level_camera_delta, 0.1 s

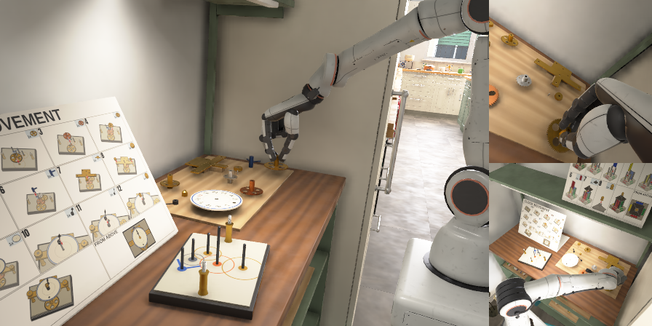R 119 318 1172, 0 100 1, -89 0 46, 4, tips 21 51 177, 34 74 178, 9 78 178, -14 58 88, -31 57 79. Camera 390, 2 29 96, 100 -7 0

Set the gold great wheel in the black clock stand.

R500495498500500500496t500504499i499498499m500498499r500500501l500500500
